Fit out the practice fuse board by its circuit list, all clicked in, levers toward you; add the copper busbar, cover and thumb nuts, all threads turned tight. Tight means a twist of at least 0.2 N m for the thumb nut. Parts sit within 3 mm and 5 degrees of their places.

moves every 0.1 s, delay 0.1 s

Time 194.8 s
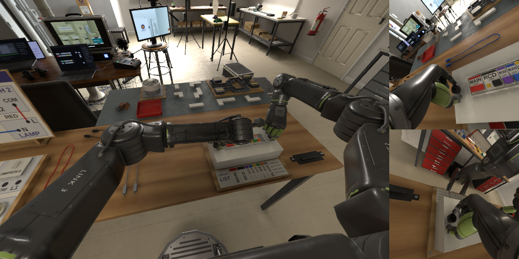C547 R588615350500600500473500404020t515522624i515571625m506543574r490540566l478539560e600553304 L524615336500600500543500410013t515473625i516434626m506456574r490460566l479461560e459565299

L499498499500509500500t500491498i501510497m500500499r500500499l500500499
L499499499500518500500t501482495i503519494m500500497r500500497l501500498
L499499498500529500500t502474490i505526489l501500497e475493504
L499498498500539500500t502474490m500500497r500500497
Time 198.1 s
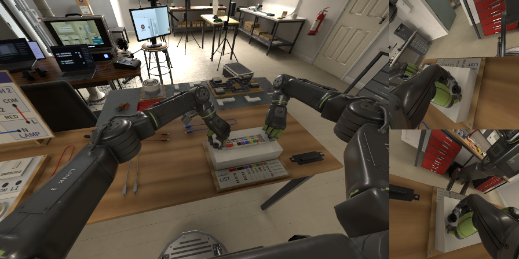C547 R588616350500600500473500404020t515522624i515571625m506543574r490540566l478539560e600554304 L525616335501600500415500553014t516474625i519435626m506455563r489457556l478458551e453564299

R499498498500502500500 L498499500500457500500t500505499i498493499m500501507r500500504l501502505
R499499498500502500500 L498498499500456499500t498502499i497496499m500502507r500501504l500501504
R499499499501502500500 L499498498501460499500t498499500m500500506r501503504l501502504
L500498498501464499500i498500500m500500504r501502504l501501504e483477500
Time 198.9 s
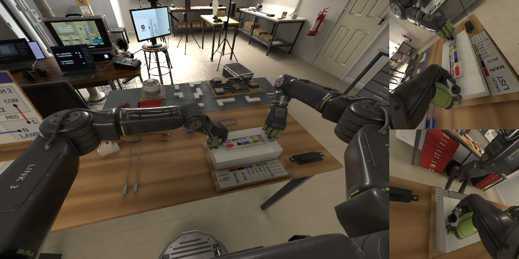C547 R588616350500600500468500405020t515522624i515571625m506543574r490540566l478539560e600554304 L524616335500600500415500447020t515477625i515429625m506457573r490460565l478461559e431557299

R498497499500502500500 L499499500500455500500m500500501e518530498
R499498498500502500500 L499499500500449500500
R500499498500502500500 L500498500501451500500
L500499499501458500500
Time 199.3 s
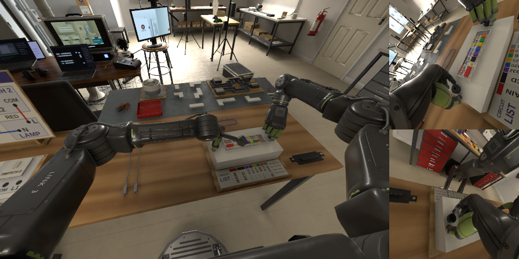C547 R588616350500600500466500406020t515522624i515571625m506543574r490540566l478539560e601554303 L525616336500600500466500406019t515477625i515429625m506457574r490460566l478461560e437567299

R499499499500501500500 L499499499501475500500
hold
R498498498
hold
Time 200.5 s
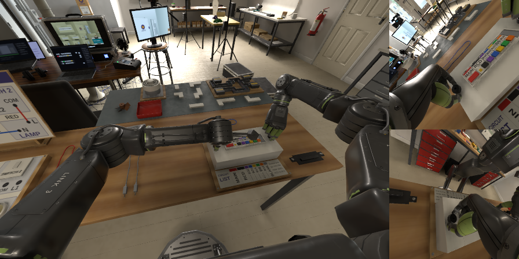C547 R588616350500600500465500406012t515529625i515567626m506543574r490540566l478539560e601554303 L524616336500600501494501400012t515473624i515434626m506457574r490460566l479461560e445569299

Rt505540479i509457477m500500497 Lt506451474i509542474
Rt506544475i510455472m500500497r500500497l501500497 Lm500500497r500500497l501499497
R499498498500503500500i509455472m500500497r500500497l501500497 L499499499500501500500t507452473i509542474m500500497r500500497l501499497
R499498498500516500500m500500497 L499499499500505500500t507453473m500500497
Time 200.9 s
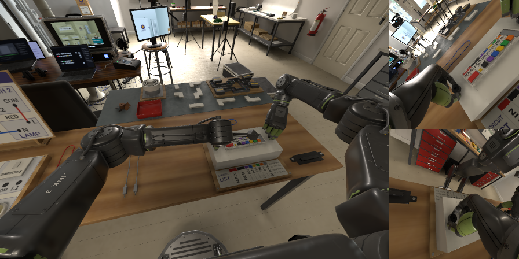C547 R588616350500600500464500407007t516531624i515564625m506543571r490540563l479539557e601554303 L524616336500600500494500400008t515469624i515436625m507457571r490460562l479460556e445569299

R499498498500531500500i510455473m500500497r500500497l500500498 L499499500500512500500m500500497r500500497l500500498
R498499498500539500500m500500497r500500497l500500498 L499499500500524500500e483493501
R498499498500541500500 L499499500500534500500i509544473m500500497r500499497l500500498
R498499498500541500500m500500497r500501497l500501498e525497476 L499498500500540500500
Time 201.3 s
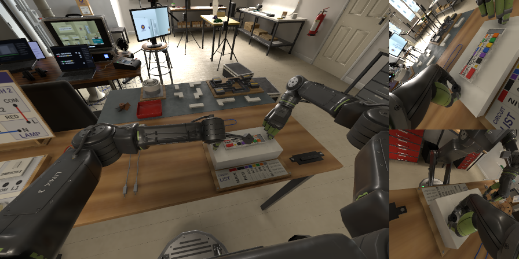C547 R588616350500600500427500431007t515532624i515565625m507544567r490540559l479539554e606555299 L524616336499600500469500405007t515468624i515435625m507457567r490460559l479460554e440568299

R497499498500541500500 L500498501500541499500t506455474m500500497r500499498l500499498
R497498498500537500500m500500497l500501498 L500498501500537499500
R497498498500532501500 L500498500500532499500
R497499498500527501500m500501498r500501499l500501499 L500498500500527499500m500499498r499499499l500499499
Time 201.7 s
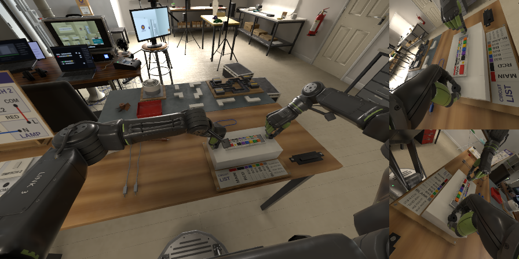C547 R588617350501600500402501480007t515532624i515565625m507544564r490541557l478541552e617554288 L524617336499600500424499435007t515468624i515435625m507457564r490459557l478459552e431566299

R497498498500523500500 L500498500501523499500
R496498499500521500500 L501498500501521499500
R496499499500520500500m500501500r499501499 L501498500500520500500
R496498499500520501500 L501498500500521500500
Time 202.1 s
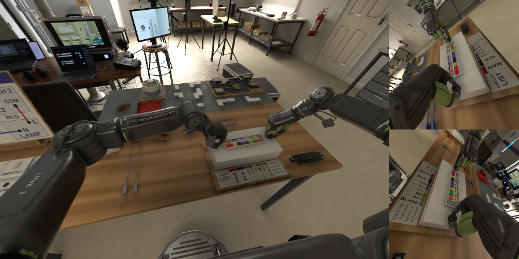C547 R588617350500600500401500514008t514532624i515565625m507545563r490542556l478541551e623554279 L524616336500600501407500464008t515468624i515435625m507456563r490458556l478458551e430566298

R496498499500520501500 L501498500500521499500
R496498499500521500500 L501498500500520499500
R496498499500521500500 L501498499500520500500
R496498499500520500500 L501498499500521500500
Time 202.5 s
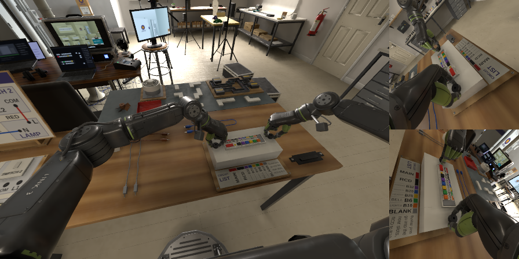C547 R588617350500600500408500539008t513532624i515565625m507545563r490542556l478541551e626553272 L524616337500600500401500489008t516468624i515435625m507456563r490458556l478458551e434568299

R496498499500520500500 L501499499500521500500
R496498500501520500500 L501498499500521500500e520493503
R496498500501520500500t510543475r500501500 L502498499500521500500
R496498500500520500500 L502498499500520500500e526491503
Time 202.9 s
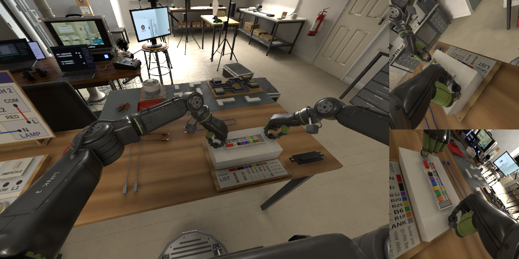C547 R588616350500600500426500567008t512532623i515564625m507545563r490542556l478541551e629552266 L524616337500600500403499523008t516468624i515435625m507456563r490458556l478458551e440568299

R496498500500520500500 L502498499500520499500e526489502
R496498501500519500500t513543475i510456474 L502498498500519499500
R497498501500517500500 L502498498500517500500
R497498501501515500500 L502498498500515500500
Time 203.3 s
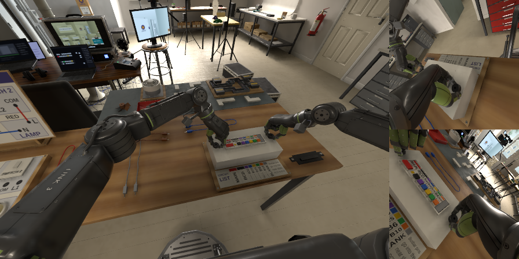C547 R587616350500600499448500585008t510531623i516564625m507545563r490543556l478541551e630552263 L524616337500600500413500549008t516468624i515435625m507456563r490458556l478458551e450565300

R497498501501513500500 L502498498500513500500
R497498500500508500500t515544474i510457475 L502498498500508500500
hold
hold
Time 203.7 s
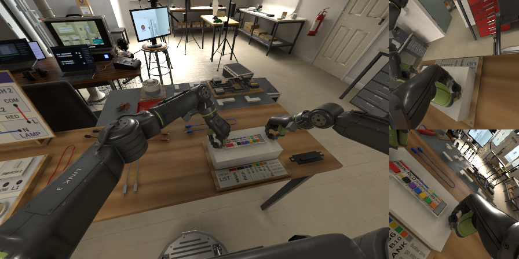C547 R587616350500600500461500592008t511532623i515564625m507545563r490543556l478541551e630552262 L524616337500600500421500561008t517468624i515435625m507456563r490458556l478458551e458563300

R497498501501501500500 Lt503465484i507536483r500499500
R498498501501503500500 Lt501487496i502513496
R498498501500507500500 L501498498t500501500i500499500r500501500
R497498501500511500500 Lt500502499i501496500r500501500
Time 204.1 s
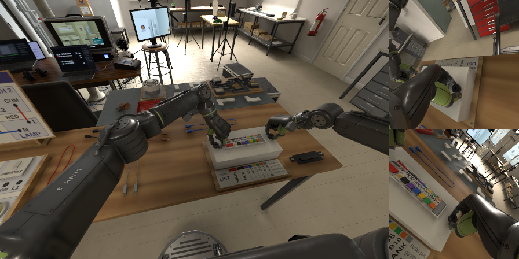C547 R587616350500600500464500593008t513531624i515564625m507545563r490543556l478541551e630552262 L525616337500600500421499562009t517470624i515435625m507456562r490457556l478458551e458563300

R497498501500512500500 Lt499503499i500494500
R497498501501513500500 Lt499510499i500490500m500501505r500500503l500501504
R497498501501513500500 Lt498510500i500495501m500502507r500501504l500501503
R497498501500513500500 Lt498507500i499499500m500502507r500501507l501502506
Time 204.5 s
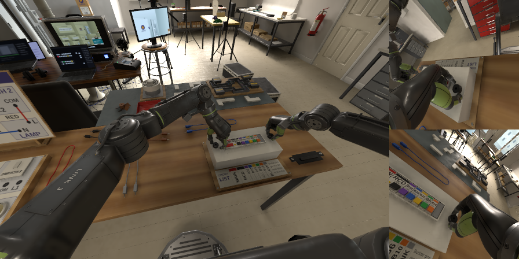C547 R587616350500600500480500598008t512531623i515564625m507545563r490543556l478541551e630552262 L525616337500600500421500562021t516477624i515427625m507456565r490459558l478459553e458563300

R497498501500512500500 Lt499501500m500500506l501501503
R498498501500513500500t515545474 Lt500498501i500501500m499499505r500500504l500500503
R498498501500513500500 Lr500500502l500500502
R498498501500513499500 Lr500500502
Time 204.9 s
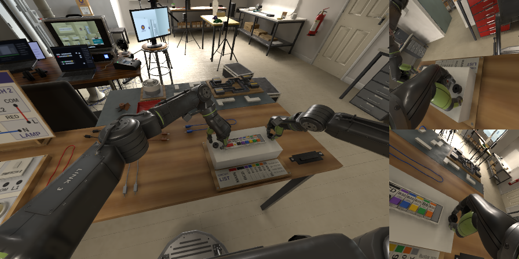C547 R587616350499600500498500600008t511531623i515564625m507545563r490543556l478541551e629552263 L525616337500600500421500562023t515480624i515427625m506457573r490460564l478460557e458563300

R498498501500513499500t517545473i510457476 Lt500499500
R498498501500513500500 Lr500500501l501500501
R498498501501513500500e498498509
R498498501501512500500
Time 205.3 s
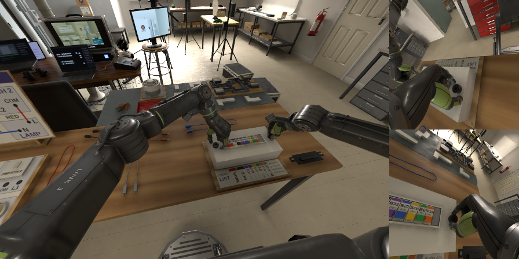C547 R587616351500600500515500599008t510531623i516564625m507545563r490543556l478541551e629553266 L525616337500600500421500562022t515479625i515427625m506457574r490460566l479461559e458563300

R498498501500508500500
R498498501500504500500t520545473i510458476
hold
hold
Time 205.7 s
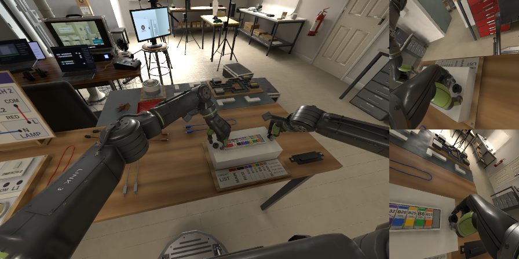C547 R587617351499600500524500597008t509532623i516564625m507545563r490543556l478541551e628553267 L525616337500600500421500562022t515479625i515427625m506457574r490460566l479460559e458564299

R499497501t517536483i507466485
Rt506513497i501488497 L499498499
R498496501t500499500i500501500
Rt500498500i500504500 L499497498
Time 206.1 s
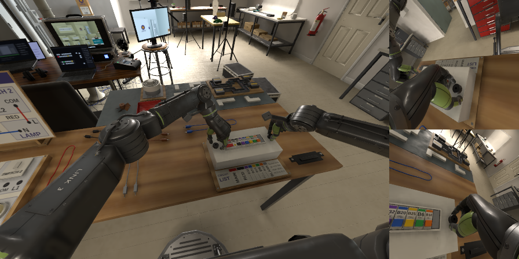C547 R587616351499600500524500597010t508529624i515563625m507545563r490543556l478541551e628552267 L525616337500600500421500562022t515479625i515427625m506457574r490460566l479460559e458563299

R499497499t502497499i500506500
R499497499t506491500i500511500m500499505r500498503l500499501
Rt508491500i500506500m500498507r500497504l501498505
Rt506494501m500498507r500498507l500499504
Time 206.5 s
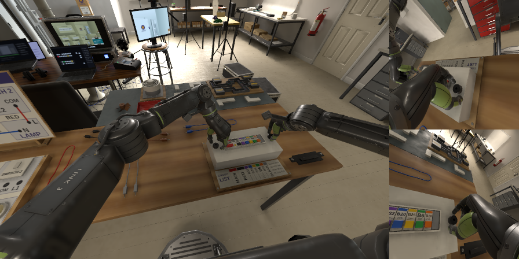C547 R586616351499600500525500597021t511523624i515572625m507544565r490542558l478541552e628552267 L525616337500600500421500562022t515479625i515427625m506457574r490460566l479460559e458563299

R500497499t502494501i499505501m500500506l500499503 Lt500499500
R501488498t500495500i500506500m500500504r500499503l500500502 L498500497500499499500t500494499i500505499
R503476498500498500500i500505500m500500503r500500502 L497501495500497499500t500498500i500503500
R512465498500492500500r500500502l501500502 L497500496500489500500t500494499i500506499r500500499
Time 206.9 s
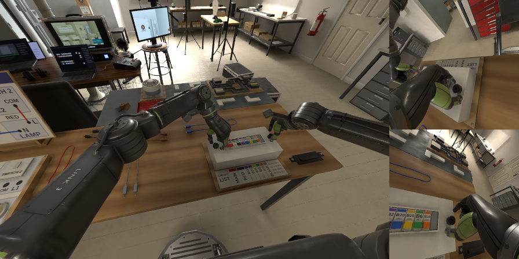C547 R587613351499600500524500597031t515515624i515578625m507543573r490540563l478540556e628552267 L525616336500600500420500561018t516476624i516429625m506457574r490460566l479460559e457564299

R523461499500485500500r500500502 L498499498500480500500t499501500i499499500r500500501e473501502
R534467499500480500500l500500502 L498498499500467500500t499502500i499499500r500500501
R540476498500477500500r500500501l500500502 L499498499500458500500e456491500
R540481498500477499500 L499498499500457499500
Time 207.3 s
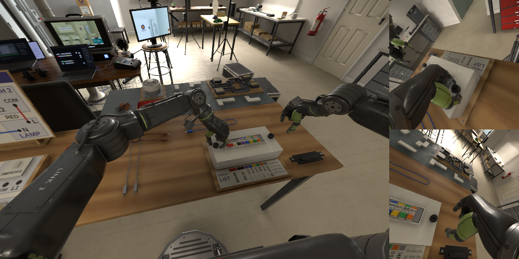C547 R599598351499600500501500600032t515514624i515579625m507543574r490540566l478539558e631550258 L524616336499600500404499527018t515476624i515429625m506457574r490460566l479460559e445564300

R534485499500479499500 L499498498500462499500t500501500
R530487499500481500500 L500498498500465499500e485477500
R528488499501483500500 L500499499500466499500
R526489499501485500500 L499499499500466499500e497491500
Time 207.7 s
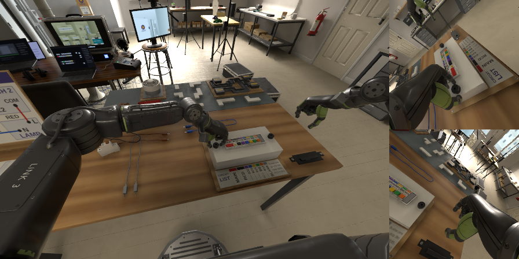C547 R614593351500600499472501596032t515514624i515579625m507543574r490540566l478539560e632550254 L524616336499600500404500472019t515477624i515429625m506457574r490460567l479460559e433556300

R522491498500486499500 L499499498500466499500e498512499
R520490498500487499500 L499499499500465499500e502529498
R518491499500488500500 L499499500500458500500e513536498
R516492499501490500500 L499499500500449500500r500500499
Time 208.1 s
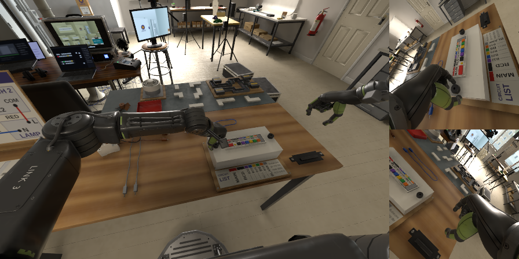C547 R623590350500600499455501590032t515514624i515579625m507543574r490540566l478539560e631550256 L524616336500600500425500434019t515477624i515429625m506457574r490460567l479460559e431559300

R510495499501494500500 L500499499500448500500
L500498499501455500500
R499498498 L499498499501472501500
L499499499500488501500
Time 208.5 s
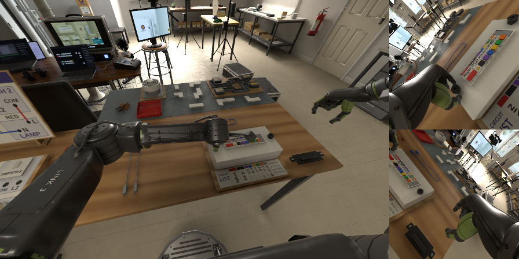C547 R627588351500600500447500585032t515514624i515579625m507543574r490540566l478539560e630549258 L524616336501600500490500400019t515477624i515429625m506457574r490460566l479460559e442566300

R498498498500500499500
L499499499500500500500
Lt500497500i500502500
Lt500496500i500504500
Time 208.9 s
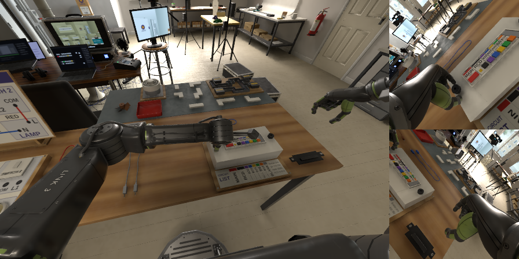C547 R627587350500600500447500585032t515514624i515579625m507543574r490540566l478539560e631549258 L524616336500600500496500400019t515477624i515429625m506457574r490460566l479460559e445567300

L499499498t500496500
R499499499 Lt500496500i500504500
L498499499t500497500i500504500
Lt500497500i500504500
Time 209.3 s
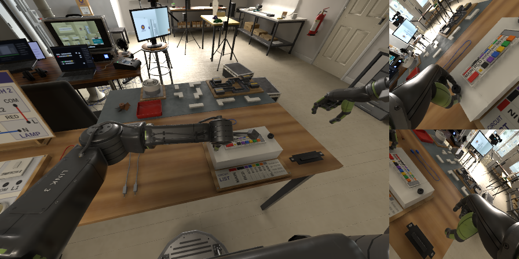C547 R627588350500600500447500585032t515514624i515579625m507543574r490540566l478539560e631549258 L524616336500600500496500400013t515472624i515433625m506457574r490460566l479460559e445567300

Lt500501500i499500500
Lt501486496i502514496m500500499r500500499
Lt503468487i505531486m500500497r500500497l500500498
Lt506455475i509543474
L499499499500502500500m500500497r500500497l501500497
L499498499500512500500i507542475m501500497r500500497
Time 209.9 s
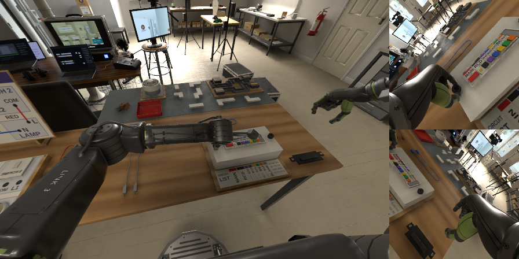C547 R627588350500600500447500585032t515514624i515579625m507543574r490540566l478539560e631549258 L524616336500600500496500400008t515469623i517436625m506457571r490460564l479460558e445567300

L499498499500522500500m501500497l501500498
L498498500500525500500m500500497r500500497l500500498e481495500
L498498501500523499500
L499498501500521499500t506458477m500500497r500499497l500500498
